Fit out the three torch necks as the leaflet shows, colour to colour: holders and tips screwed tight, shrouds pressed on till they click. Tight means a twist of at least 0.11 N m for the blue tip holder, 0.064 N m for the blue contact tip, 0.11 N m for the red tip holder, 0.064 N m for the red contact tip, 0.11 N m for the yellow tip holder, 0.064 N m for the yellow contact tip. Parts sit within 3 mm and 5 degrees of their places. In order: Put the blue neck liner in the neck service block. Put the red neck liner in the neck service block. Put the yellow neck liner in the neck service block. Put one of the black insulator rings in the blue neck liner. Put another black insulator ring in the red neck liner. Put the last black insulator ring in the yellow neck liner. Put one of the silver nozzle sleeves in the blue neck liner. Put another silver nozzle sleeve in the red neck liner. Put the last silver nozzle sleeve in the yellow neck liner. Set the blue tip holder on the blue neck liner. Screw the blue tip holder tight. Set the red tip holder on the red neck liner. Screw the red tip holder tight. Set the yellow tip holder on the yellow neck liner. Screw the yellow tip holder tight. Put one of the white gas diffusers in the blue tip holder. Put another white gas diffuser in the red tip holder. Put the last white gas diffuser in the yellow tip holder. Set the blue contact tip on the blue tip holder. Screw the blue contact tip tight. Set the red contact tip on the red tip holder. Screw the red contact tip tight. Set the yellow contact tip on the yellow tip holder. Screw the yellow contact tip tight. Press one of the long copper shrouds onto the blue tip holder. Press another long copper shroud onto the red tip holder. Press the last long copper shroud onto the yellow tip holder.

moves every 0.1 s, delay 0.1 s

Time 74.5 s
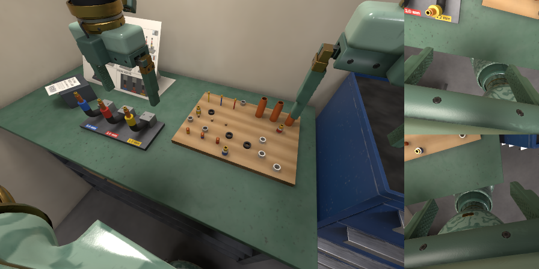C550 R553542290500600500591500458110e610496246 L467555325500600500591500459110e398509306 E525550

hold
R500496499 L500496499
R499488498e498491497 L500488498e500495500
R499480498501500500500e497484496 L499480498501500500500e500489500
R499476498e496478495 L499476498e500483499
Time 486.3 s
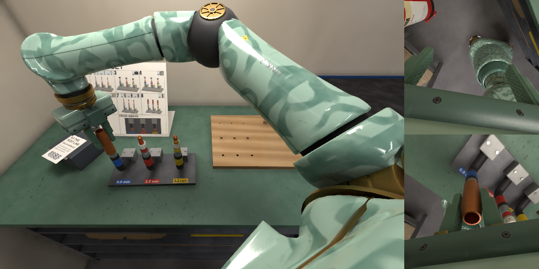C544 R438582328501600499557501582027e510519330 L402557239500600500576500565110e390514169 E460544

R500500499
hold
hold
R501500500
hold
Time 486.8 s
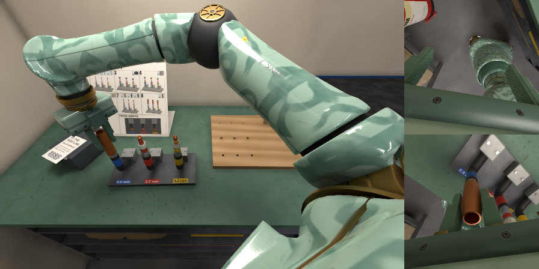C544 R438583328501600499557501582027e510520330 L402557239500600500576500565110e390514169 E460544

hold
hold
R500501499
R500503499
R500505500
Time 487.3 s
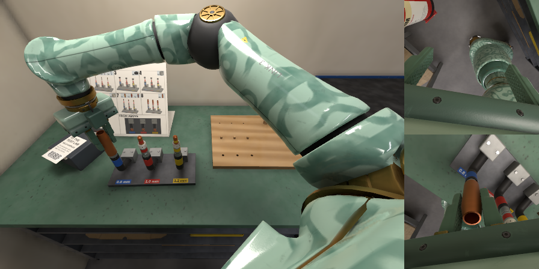C544 R438584328500600499557501582027e510520330 L402557239500600500576500565110e390514169 E460544

R501506500
R501506500
R501504500
R500504499
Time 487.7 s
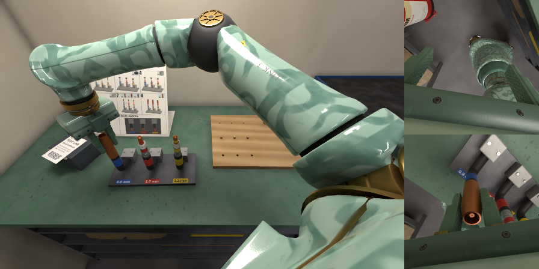C544 R438586328500600499557501582027e510522331 L402557239500600500576500565110e390514169 E460544

R500506499
R500507500
R500508500500500499500
hold
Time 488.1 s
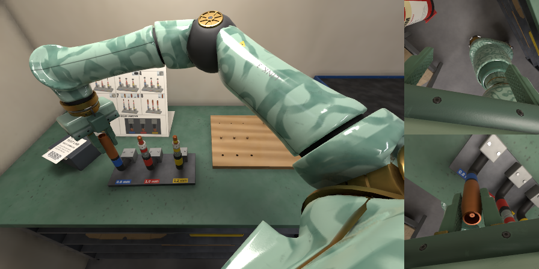C544 R438587328500600499557501582027e510522331 L402557239500600500576500565110e389515170 E460544

R501508500
R501507500
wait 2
R500504500
R500502500
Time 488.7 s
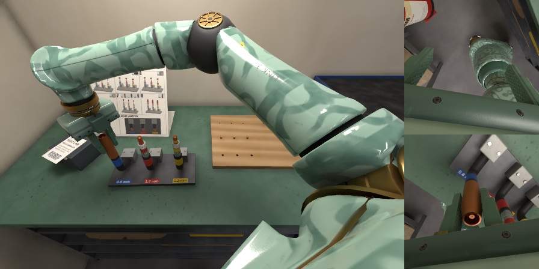C544 R438587328500600499557501582027e509522331 L402557239500600500576500565110e389515169 E460544

R500499500
R500497500
hold
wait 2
R500499499500500500500
